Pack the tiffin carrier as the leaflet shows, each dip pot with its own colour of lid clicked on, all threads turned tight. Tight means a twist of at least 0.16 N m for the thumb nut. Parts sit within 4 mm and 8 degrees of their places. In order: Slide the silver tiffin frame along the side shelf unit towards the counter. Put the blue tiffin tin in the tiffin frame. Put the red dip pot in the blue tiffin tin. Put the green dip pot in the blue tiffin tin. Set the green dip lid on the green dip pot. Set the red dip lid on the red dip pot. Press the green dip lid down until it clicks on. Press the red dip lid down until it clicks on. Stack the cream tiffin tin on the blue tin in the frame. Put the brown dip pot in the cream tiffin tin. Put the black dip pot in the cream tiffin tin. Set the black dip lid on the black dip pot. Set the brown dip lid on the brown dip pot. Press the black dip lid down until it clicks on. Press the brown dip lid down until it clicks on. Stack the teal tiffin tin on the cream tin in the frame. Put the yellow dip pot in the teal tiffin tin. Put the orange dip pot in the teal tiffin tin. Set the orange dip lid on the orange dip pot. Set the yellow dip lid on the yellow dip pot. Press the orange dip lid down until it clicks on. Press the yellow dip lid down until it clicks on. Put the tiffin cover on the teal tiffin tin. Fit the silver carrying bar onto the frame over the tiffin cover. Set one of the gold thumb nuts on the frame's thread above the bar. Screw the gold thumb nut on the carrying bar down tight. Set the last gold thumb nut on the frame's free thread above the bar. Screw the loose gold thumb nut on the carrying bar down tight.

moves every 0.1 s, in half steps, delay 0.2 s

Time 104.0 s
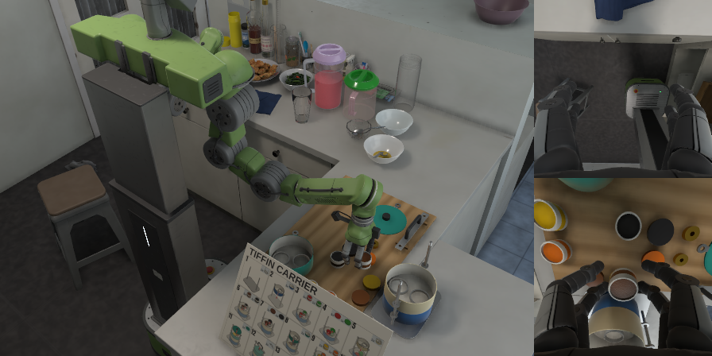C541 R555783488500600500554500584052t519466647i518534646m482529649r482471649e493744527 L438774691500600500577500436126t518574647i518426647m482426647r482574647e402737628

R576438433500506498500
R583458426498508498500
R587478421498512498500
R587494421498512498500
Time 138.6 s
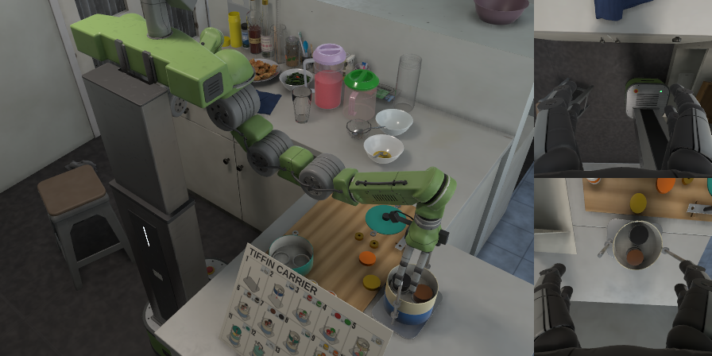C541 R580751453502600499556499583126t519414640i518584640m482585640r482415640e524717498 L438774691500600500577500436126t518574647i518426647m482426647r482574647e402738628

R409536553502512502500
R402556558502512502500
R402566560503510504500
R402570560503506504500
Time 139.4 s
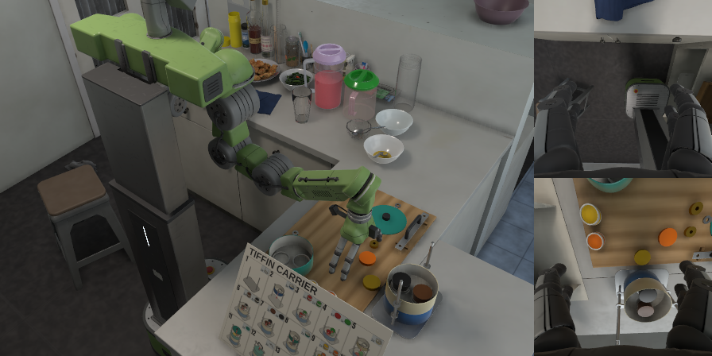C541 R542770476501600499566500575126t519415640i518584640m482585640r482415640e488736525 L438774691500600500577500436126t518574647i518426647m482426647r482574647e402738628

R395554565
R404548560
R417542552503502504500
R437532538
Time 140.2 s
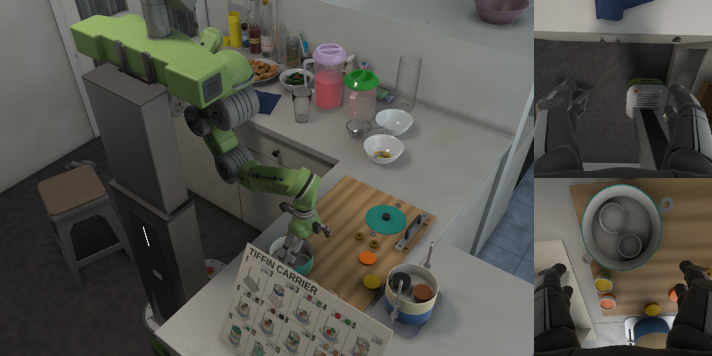C541 R513785495501600500568500573126t519415640i518584640m482585640r482415640e462746549 L438774691500600500577500436126t518574647i518426647m482426647r482574647e402738628

hold
R498500500500502500500
hold
B501501498
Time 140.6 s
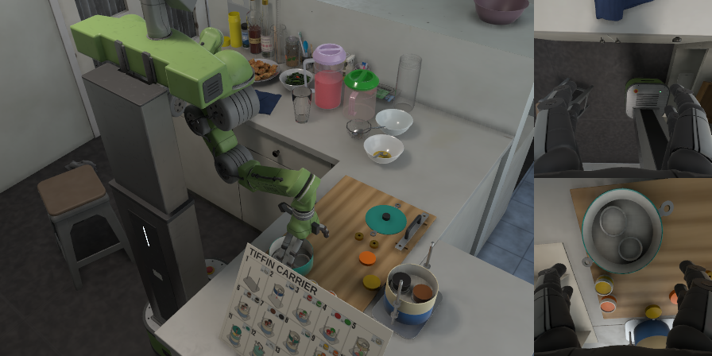C541 R512785495500600500568500573126t519415640i518584640m482585640r482415640e462746549 L438774691500600500577500436126t518574647i518426647m482426647r482574647e402738628

B509505489
B522512473
B537520456
B546524446
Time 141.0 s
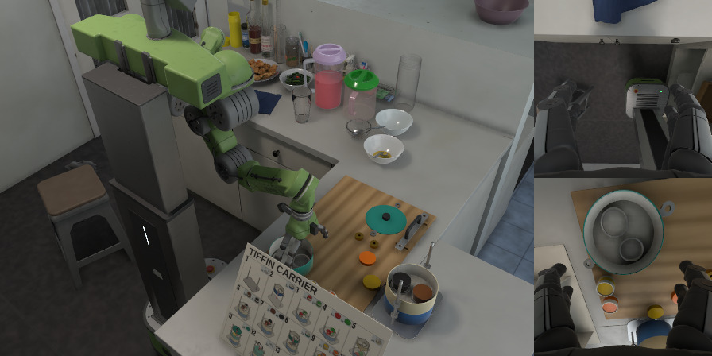C541 R510786495501600501571499570126t519415640i518584640m482585640r482415640e462746551 L442773693500600501575500434126t518574647i518426647m482426647r482574647e405738633

R504496514 B548526444
B543523449
B532518461
B517509479
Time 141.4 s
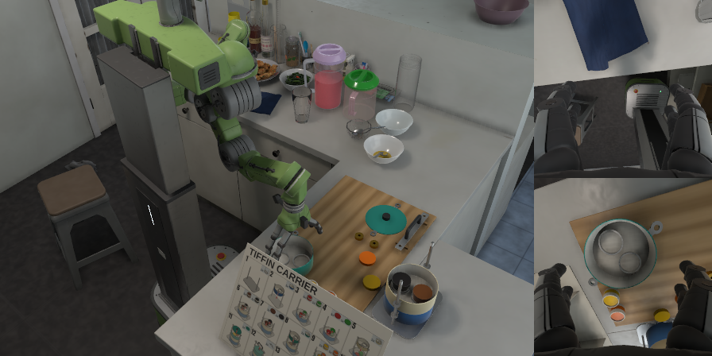C541 R505785505500600499581500559126t519415640i518584640m482585640r482415640e465746565 L468775711500600499564500423126t518574647i518426647m482426647r482574647e421738654

hold
hold
hold
hold
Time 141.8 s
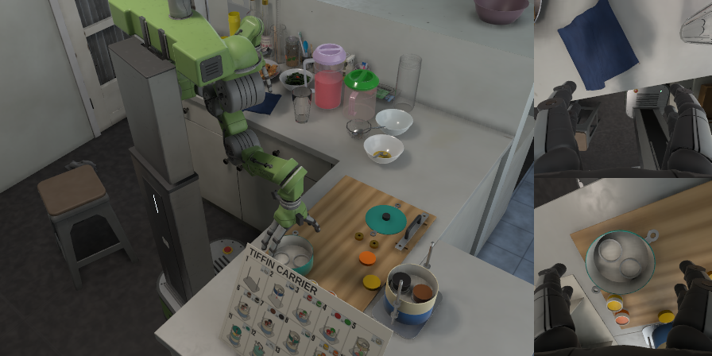C541 R504785505500600500583500556126t519415640i518584640m482585640r482415640e467746568 L474774712500600500561500421126t518574647i518426647m482426647r482574647e425738658

hold
hold
hold
hold
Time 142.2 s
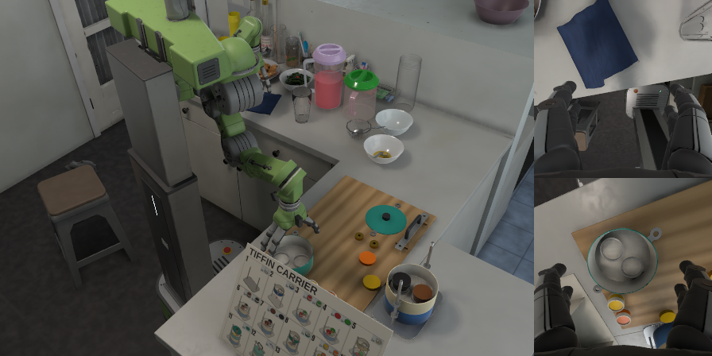C541 R504785504500600500583500556126t519415640i518584640m482585640r482415640e466746567 L474774712500600500561500421126t518574647i518426647m482426647r482574647e425738658

hold
hold
R499512496
R501524496
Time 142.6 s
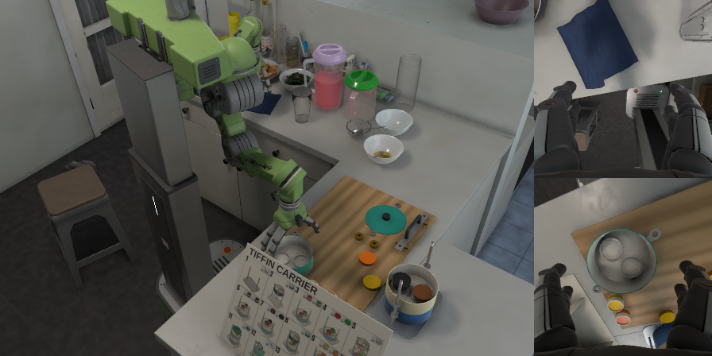C541 R504785504500600500583500556126t519415640i518584640m482585640r482415640e466746568 L474774712500600500561500421126t518574647i518426647m482426647r482574647e425738659

R501536496500502500500
R500542498
R498544498
R498542498500500500500
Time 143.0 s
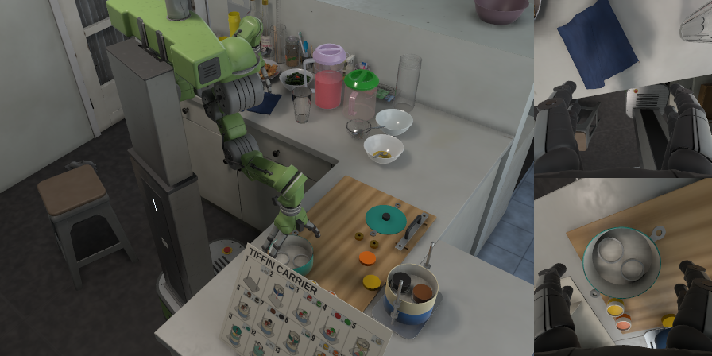C541 R504792504500600500584500555126t519415640i518584640m482585640r482415640e467751567 L474774712500600500561500421126t518574647i518426647m482426647r482574647e425738659

R500532498
R498522500
R498510500
hold
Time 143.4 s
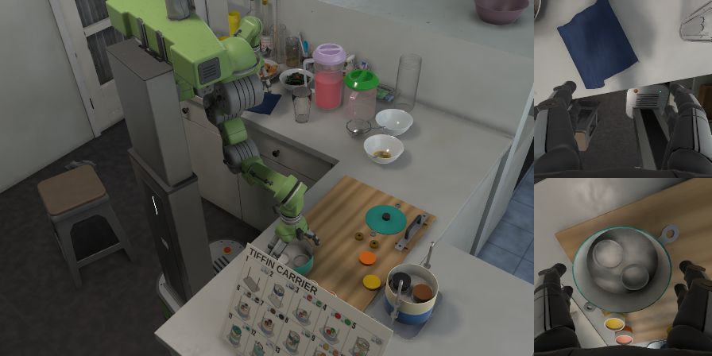C541 R504799503500600500584500555126t519415640i518584640m482585640r482415640e466754568 L474774712500600500561500421126t518574647i518426647m482426647r482574647e425738659

hold
Rt500503502i500498501m500496502r500504502
R500500498500498500500t500509505i500492505m500490506r500509506
Rt500512506i500489506m500487506r500513506
R498498500500500500500t500511505i500489506m500488505r500512505
R498498500t500507502i500489503m500489502r500513502
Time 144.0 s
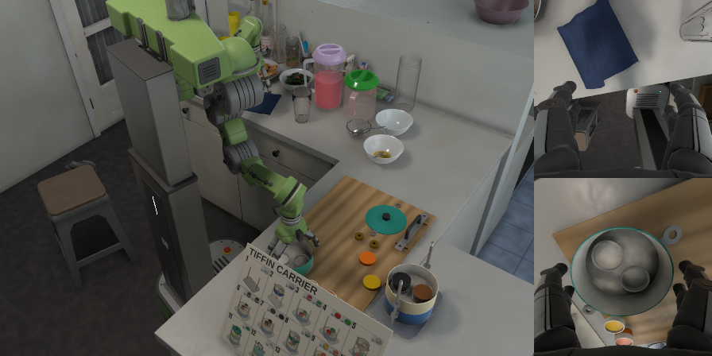C541 R504800504500600500583500555126t519418642i518583641m482582642r482418642e466755568 L474774712500600500561500421126t518574647i518426647m482426647r482574647e425738659

Rt500504501i500490501m500489501r500502501
Rt500496498i500498501m500497501r500502501
R500494498t500502501i500487505m500485505r500517505
R507474495500502500500t500514504i500473506m500472506r500535506
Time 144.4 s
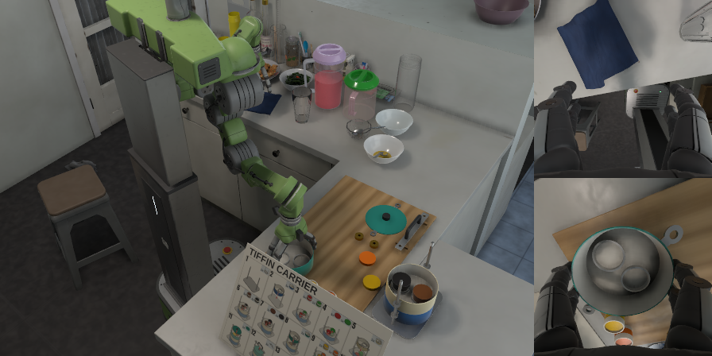C541 R504800504500600500583500555126t519428646i518571646m482570646r482428646e466755568 L474774712500600500561500421126t518574647i518426647m482426647r482574647e425738659

R520450489500504500500t500522505i500459505m500459504r500544505
R547432474500508500500i500461504
R571424460500512500500
R589428451500514500500
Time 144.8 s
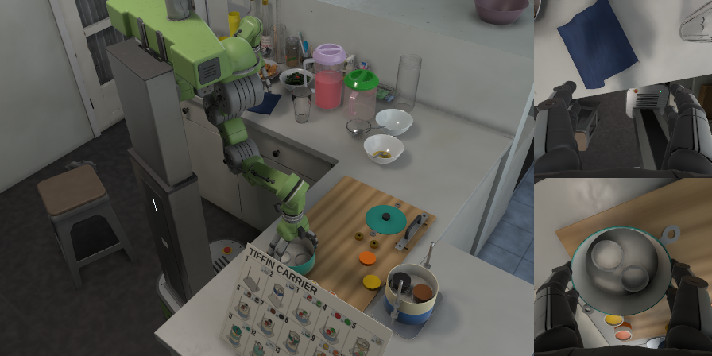C541 R506795503500600500584500554125t519428646i518569648m482568647r482429646e467753566 L474774712500600500561500421126t518574647i518426647m482426647r482574647e425738659

R595436448500516498500
R599440446500516498500
R599440446500516498500e573446426 Le500502500
R599440446500516498500
